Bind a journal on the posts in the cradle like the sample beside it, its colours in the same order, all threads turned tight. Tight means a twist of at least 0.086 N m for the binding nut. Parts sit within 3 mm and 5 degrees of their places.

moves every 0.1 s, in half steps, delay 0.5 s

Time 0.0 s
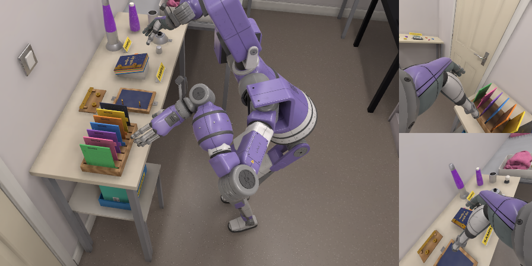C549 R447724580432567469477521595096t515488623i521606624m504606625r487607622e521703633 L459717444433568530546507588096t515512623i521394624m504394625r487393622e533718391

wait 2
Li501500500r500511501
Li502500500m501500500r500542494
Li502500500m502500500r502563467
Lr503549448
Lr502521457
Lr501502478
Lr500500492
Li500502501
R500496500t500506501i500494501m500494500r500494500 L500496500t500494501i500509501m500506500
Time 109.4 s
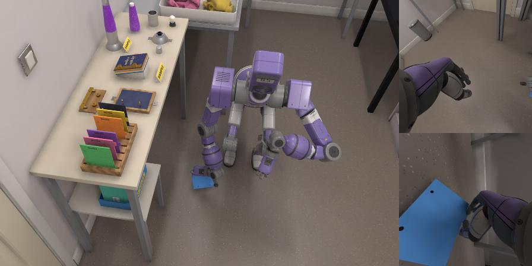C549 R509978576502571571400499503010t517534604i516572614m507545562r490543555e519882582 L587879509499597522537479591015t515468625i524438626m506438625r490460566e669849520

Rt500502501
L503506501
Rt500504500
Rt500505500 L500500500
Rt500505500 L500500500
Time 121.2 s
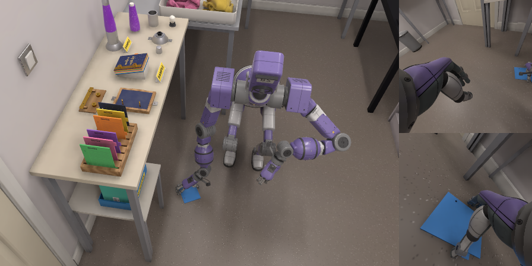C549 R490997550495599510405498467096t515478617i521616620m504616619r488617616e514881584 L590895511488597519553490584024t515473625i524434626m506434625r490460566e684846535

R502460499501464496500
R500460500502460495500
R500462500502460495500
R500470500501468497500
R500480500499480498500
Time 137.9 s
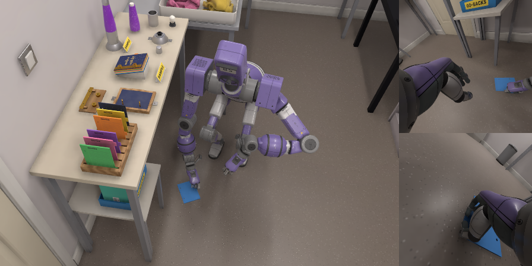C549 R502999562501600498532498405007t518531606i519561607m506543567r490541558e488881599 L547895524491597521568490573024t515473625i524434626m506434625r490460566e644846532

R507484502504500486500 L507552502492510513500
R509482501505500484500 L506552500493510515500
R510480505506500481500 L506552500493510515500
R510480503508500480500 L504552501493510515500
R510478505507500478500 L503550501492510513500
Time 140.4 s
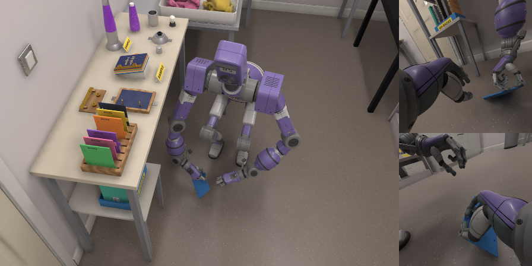C549 R519977567572565524531501405007t518531607i519561608m506544563r490543556e475876589 L538955539449586507580545539024t515473625i524434626m506434625r490460566e629874563

L496514508
hold
R500500500
hold
L500500500
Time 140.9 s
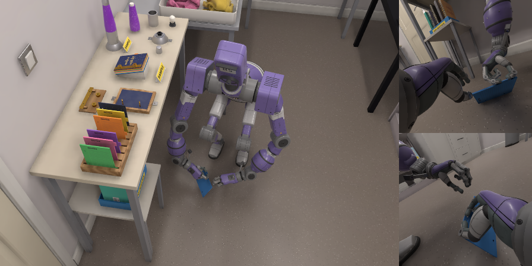C549 R522974569578557526531501405007t518531607i519561608m506544563r490543556e478877590 L535965545443582507579552533024t515473625i524434626m506434625r490460566e617879566

L497504499t500497500i500501500
L493508498500502500500t501492498i499503499m500502499r500500499
L487514498498504501500t500498500i500502500m500502500r500501500
L483520500498504501500t500497499i500502500m500501500r500501500
L484524501t500492498i500504499m500503499r500500498
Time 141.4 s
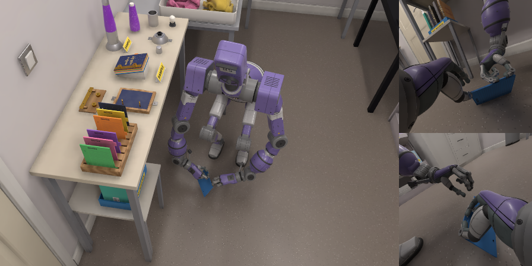C549 R522974569578556527531501405007t518531607i519561608m506544563r490543556e479878590 L534966546443582507579552533024t515473625i524434626m506434625r490460566e617879566

L483524500t500499500i500501500m501500500r500499500
L484524501t500504501i500499500m500501501
L484522501m500500501
L486520503
L490516501
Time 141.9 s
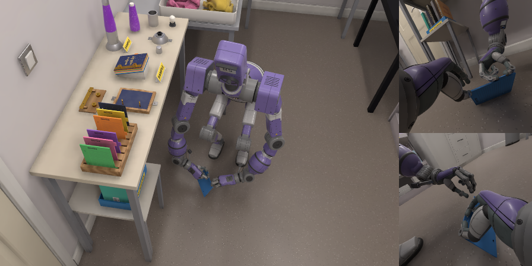C549 R522974569578556527531501405007t518531607i519561608m506544563r490543556e479878590 L531970545443582507579553530014t515466623i524438625m506436625r490460565e609881564

L494510500
hold
hold
hold
Lt500495500i500504500m500505500
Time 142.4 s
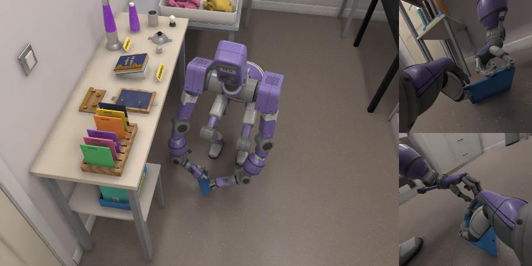C549 R522974569578556527531501405007t518531607i519561608m506544563r490543556e479878590 L528975546443582507579553531018t515469624i524437625m506436625r490459566e594882563

hold
Lt500495500i500504500m500505500
Lt500495500i500504500m500505500
Lt500496500i500504500m500505500
Lt500495500i500504500m500505500
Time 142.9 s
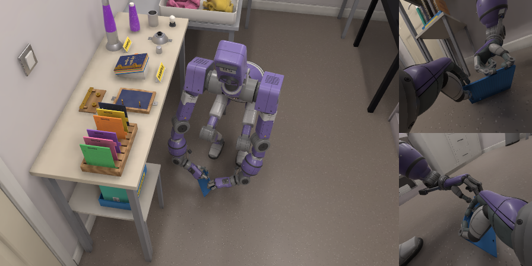C549 R522974569578556527531501405007t518531607i519561608m506544563r490543556e479878590 L527976546443582507579553530016t515469624i524438625m506438625r490459566e592882562

Lt500500499i500504500m500503500
Lt500500499i500505500m500500499
Lt500496499i500501500m500502499
Lt501482495i498504498m499507497r500500499
Lt503470488i497510495m499513494r500500497
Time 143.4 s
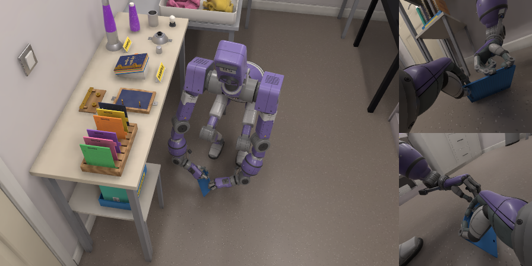C549 R522974569578556526531501405007t519531607i519561608m506544563r490543556e479878590 L527976546443582507579553530003t515462625i524444625m506445626r490459566e592882562

Lt505464482i496516492m498518490
Lt505466482m498518489r500500497
Lm497519489r500500497
hold
Lr500500497
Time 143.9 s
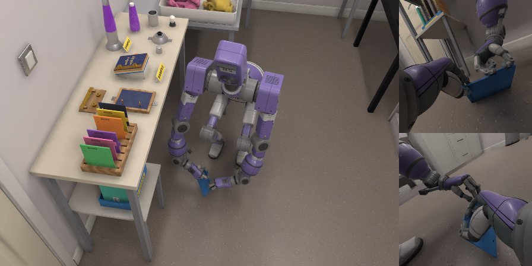C549 R522974569578556526531501405007t519531607i519561608m506544563r490543556e479878590 L527976546443582507579553530000t515460624i523446625m506446626r490459565e592882562

hold
L500500500r500499497
hold
hold
Rt499504498i500495498 Lt504467483r500499498
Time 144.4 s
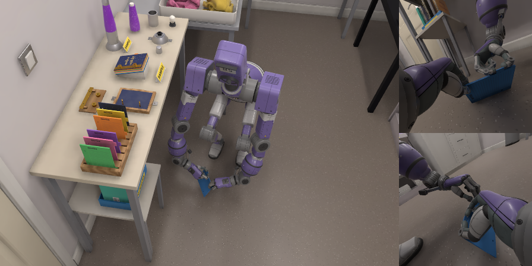C549 R522974569579556526531501405007t519531607i519561608m506544563r490543556e479878590 L527976546443582507579553530000t515460624i521446625m507446626r490459560e592882562

Rt501500500i500499500
Rt500499500i500501500
Rt500498500i500502500
Rt500497500i500503500
Rt500496500i500503500
Rt499494501i499507500m500499504r500499504
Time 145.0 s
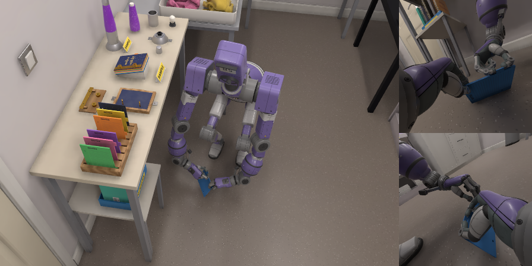C549 R522974569578556526531501405007t518531607i519561608m506544563r490543556e479878590 L527976546443582507579553530000t515460624i521446625m507446626r490458556e592882562

Rt499497500m500499507r500499505
Ri499504499m500499507r500499505
Rt499500499m500500506r500499506 Lm497519489r500499500
Rr500499505
Ri499500500
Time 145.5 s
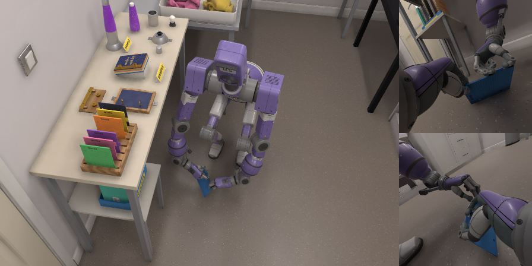C549 R522974569578556526531501405014t518526607i519566608m506544564r490542556e479878590 L527976546443582507579553530000t515460624i521446625m507446625r490457556e592882562

Rm500500501r500500502
hold
R498498501
R493492498
R486484496e460486499 Lt503467483m498520488
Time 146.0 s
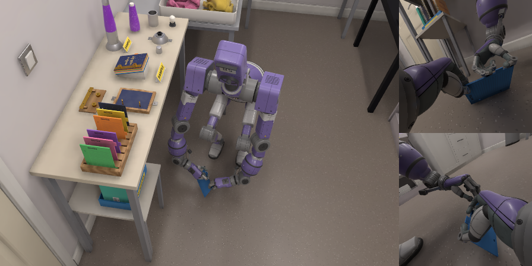C549 R522974569578556526531501405017t517524607i517570607m506543574r490540566e479878590 L527976546443582507579553530000t515460624i521446625m507447625r490457555e592882562

R481476494e445480500
R475470489 L499496498
R471466489 L501492497m499518489
R464462489495504504500 L505482496
R458462489489508510500 L506472494500502500500
R447460487485514518500 L509464490
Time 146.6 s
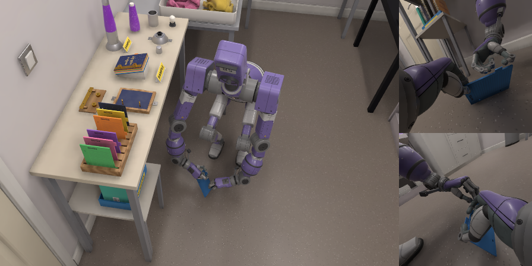C549 R519970568578556526531501405017t517524607i517570607m506543574r490540566e471874590 L527976546443582507579553530000t515460624i520446625m505447625r490456555e592882562

R442460484480520522500 L511460488500500500500
R438460485477522525500 L512458485497498497500
R438460485475522526500 L513456476491498492500
R440460485475520526500 L512456468485498488500
R440462485475520526500 L514456459482498485500t502467483m498519488
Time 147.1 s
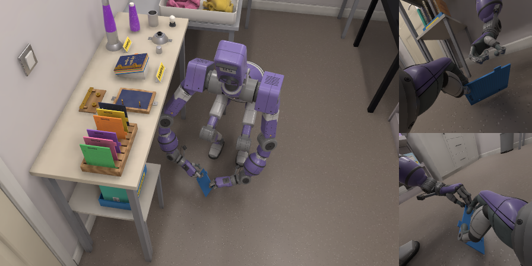C549 R510961564575563518526497403017t517524607i517570608m506543574r490540566e453864592 L528971544443582508580552530000t515460624i521446625m507447625r490456555e606881563

R442462484475520526500e481470555 L514456455479498482500
R449464480475522526500e489478548 L514458455476498481500
R458468476473522526500 L514458453476498481500
R470472474473522526500 L514458453477496482500
R480474471476522527500 L515458452476496481500
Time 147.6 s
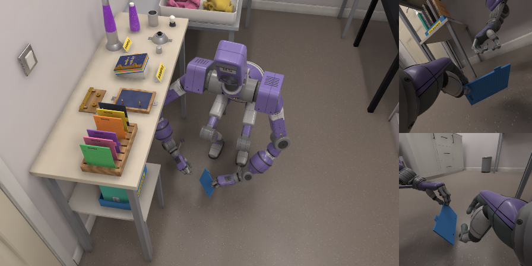C549 R491951558557581486509478403017t517524607i517570608m506543574r490540566e441853610 L533959536452588497585547526000t515460624i521446625m506447625r490456555e622877562

R483474468476522527500 L516458454476498481500
R485476467475520526500 L514460455478498480500
R487476468475520526500 L514460455478496480500
R487476468476522527500 L515458452476496479500t501468483
R487478468476522527500 L516460454476498479500
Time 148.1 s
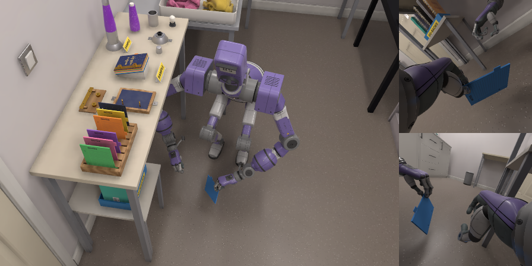C549 R482943551534585461498459409017t517524607i517570607m506543574r490540566e441850621 L537949524468592479591536520000t515460624i520446625m506447625r490456555e632871557

R489482474480516522500e518522498 L514462455478498480500
R492488482486512515500 L514462455478498480500
R494492489492508509500 L512462456478498480500
L514462455478496480500
L512468462482496485500
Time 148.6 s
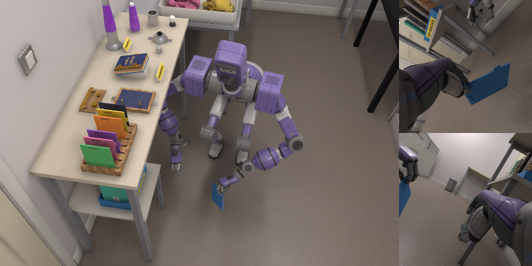C549 R476936541502578437494437422017t517524607i517570608m506543574r490540566e446855626 L542937510488590457597521516000t515460624i520446625m506447625r490456555e636866549

L508478474488498489500
L504488486492500494500
L502496495
L502498499499500498500
L500500500t500468484
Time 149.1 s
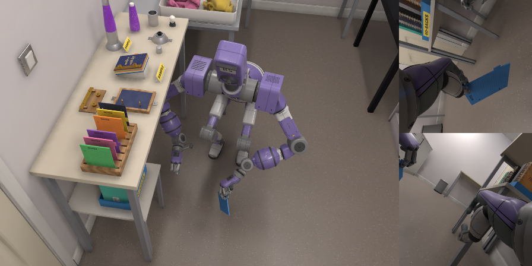C549 R475934539495575434494433426017t517524607i517570608m506543574r490540566e448858625 L546928498503581442598508516000t514460624i520446625m506447625r490456555e637862543

hold
B500501500
B500504500
B501509500
B502513500
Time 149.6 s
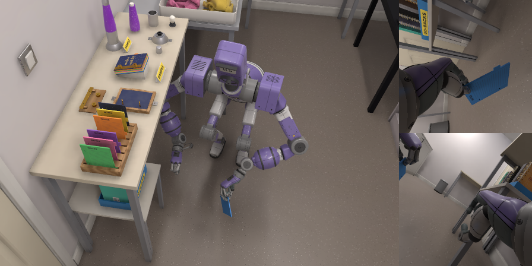C549 R475934539495575434494433426017t517524607i517570608m506543574r490540566e448858625 L547927497505580440599506516000t514460624i520446625m506447625r490456555e637862542

B503518500
B504522500
B505526500
B506529500
B506532500
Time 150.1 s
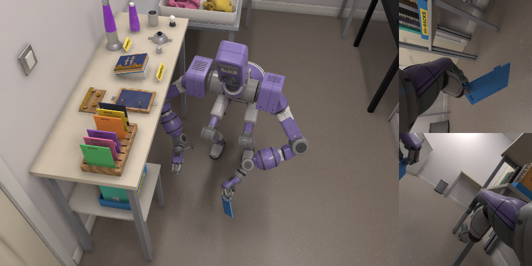C549 R478934538495575434494433426017t517524607i517570607m506543574r490540566e451858624 L549927496505580440599506516000t514460624i520446625m506447625r490456555e640862541

B506534500
B507537500
B507538500
B507538500
Lt499468484 B507539500
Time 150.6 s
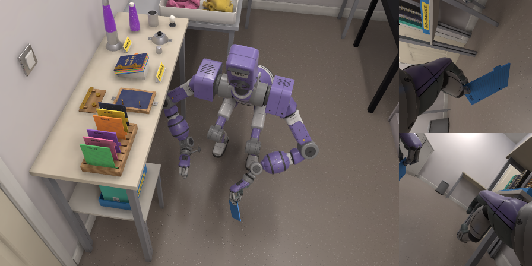C549 R490935531495575434494433426017t517524607i517570607m506543574r490540566e463858617 L562927489505580440599506516000t514460624i520446625m506447625r490456555e652862534

B507539500
B507538500
B507536501
B507535501
B506533500
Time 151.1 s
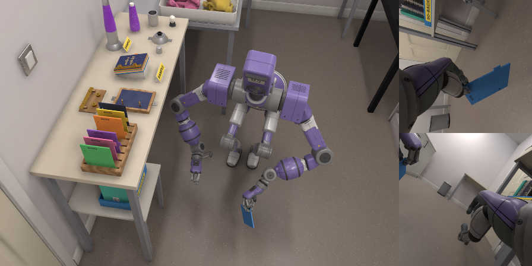C549 R508934521495575434494433426017t517524607i517570608m506543574r490540566e481858607 L580927479505580440599506516000t514460624i520446625m506447625r490456555e670862524

B505530500
R500500500 B505527500
B504523500
B503518500
B502513500
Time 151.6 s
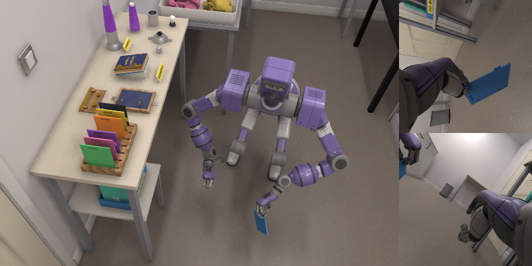C549 R525934512495575434494434426017t517524607i517570608m506543574r490540566e498858598 L597927470505580440599506516000t514460624i520446625m506447625r490456555e686862515

B502509500
B501505500
hold
hold
hold
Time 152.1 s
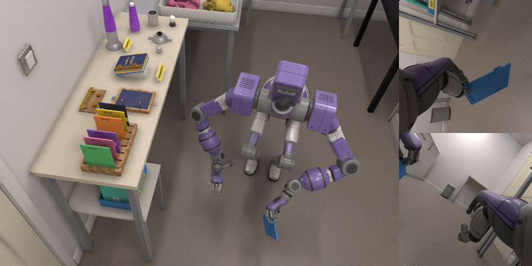C549 R535934506495575434494434426017t517524607i517570607m506543574r490540566e508858592 L607927464505580440599506516000t514460624i520446625m506447625r490456555e697862510

hold
hold
R500498500 L500498500
R500494500e504498507 L500494500e500500506
R500488500e507494514 L500488500e500496513
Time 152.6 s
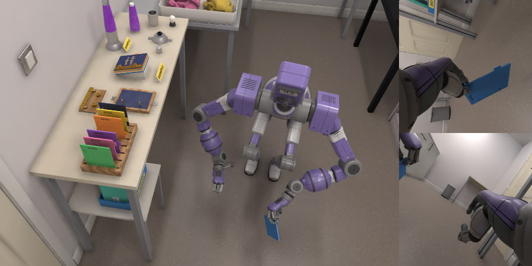C549 R536934506495575434494433426017t517524607i517570608m506543574r490540566e509858592 L608927464505580440599506516000t514460624i520446625m506447625r490456555e698862509

R501482502e508488516 L501480502e501492515
R500474500e508482516 L500472500e502486512
R502466499e508476516 L500466500e501478510
R500460500e508468516 L500460500e500472513
R500454500e508464516 L500454500e500466513
R499446498e506458519 L500446500e501460510
R499442498e506458519 L499442498e501458508
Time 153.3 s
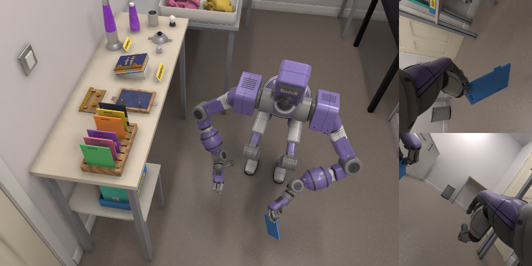C549 R536930506495575434494434426017t517524607i517570608m506543574r490540566e511855595 L608922464505580440599506516000t514460624i520446625m506447625r490456555e698860512

R500446500e508458516 L499446498498500501500e501458508
R500454500498500501500e510462511 L500454500e499458509
R500458500e511464509 L500458500e498458511
R500458500e511462509 L500458500e495458510
R499456498e512460511 L500456500e497456510
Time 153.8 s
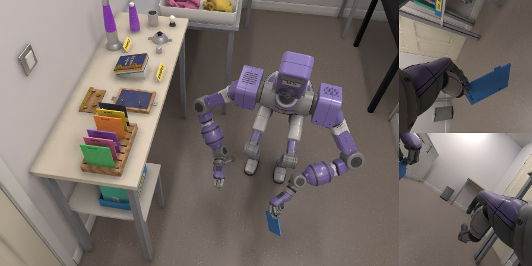C549 R536918506495575434494434426017t517524607i517570607m506543574r490540566e512845600 L608910463505580440599506516000t514460624i520446625m506447625r490456555e698851514

R499456498e512460511 L500454500e497456510
R500454500e510458511 L499452498e497454510
R500456500e511460507 L500456500t498469484e496454508
R500454500e511458507 L500454500e496454508
R500458500e511460507 L500460500e495456510
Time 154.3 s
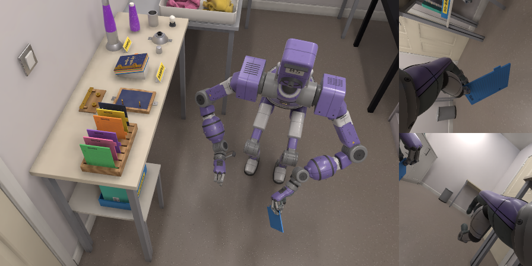C549 R536906505495574433494433426017t517524607i517570607m506543574r490540566e515835603 L608898463505579439599506516000t514460624i520446625m506447625r490456555e698840517

R500460500e513462506 L500460500e495456510
R500456500e511460507 L500456500e496454508
R500458500e511460507 L500456500e496454508
R500458500e510460505 L499456498e496454508
R500456500e511460507 L500456500e496454508
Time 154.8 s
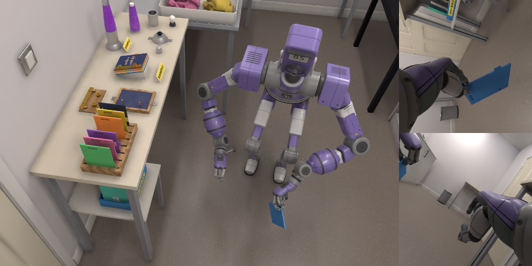C549 R536894505495574433494433426017t517524607i517570608m506543574r490540566e518824605 L608886463505579439599506516000t513460624i520446625m506447625r490456555e697828519

R500458500e509460508 L500458500e498456505
R500458500e508462506 L500458500e498456505
R500460500e508464506 L500460500e496458506
R500456500e509462508 L500456500e498458505
R500458500e508462506 L500458500e498458505
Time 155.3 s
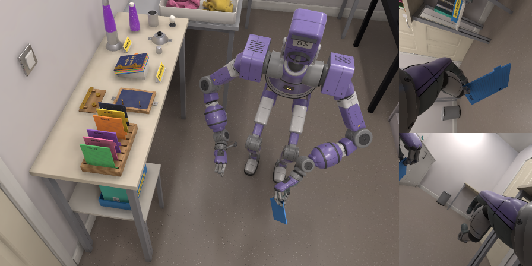C549 R536883505495574433494433426017t517524607i517570608m506543574r490540566e520813607 L608875463505579439599506516000t513460624i520446625m506447625r490456555e696816521

R500458500e506462506 L500456500e498458505
R500460500e508464506 L500460500e498460505
R500458500e506462506 L500458500e499458503
R500460500e508464504 L500460500e497460503
R500460500e508464506 L500460500e498460505
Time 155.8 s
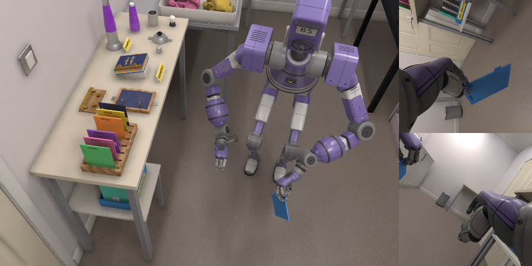C549 R536871505495574433494433426017t517524607i517570608m506543574r490540566e523803608 L608863463505579439599506516000t513460624i520446625m506447625r490456555e695804523

R500456500e507462508 L500454500e499458504
R500456500e507462508 L500454500e499458503
R499454498e507462508 L500454500e499458503
R500456500e507462508 L500458500e499460503
R500458500e507464508 L500458500e499460503
